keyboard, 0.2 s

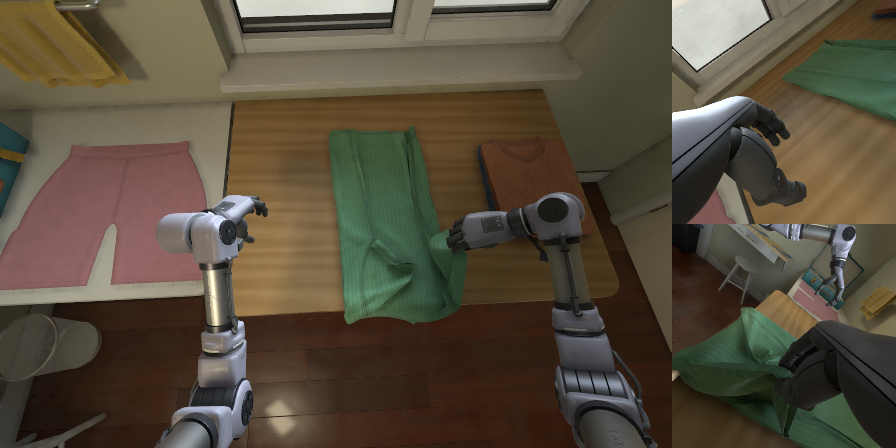R 314 713 211, -13 99 -1, -99 -13 -5, 0, tips 15 45 121, 22 59 124, 5 60 125, -11 55 122, -30 56 110. L -203 699 268, 16 99 -5, -26 0 -96, 59, tips 15 -10 124, 24 -84 126, 5 -84 125, -14 -84 122, -36 -84 110. Base. Camera 847, 0 93 36, 100 0 0

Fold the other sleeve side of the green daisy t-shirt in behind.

R> a18 r2 s4
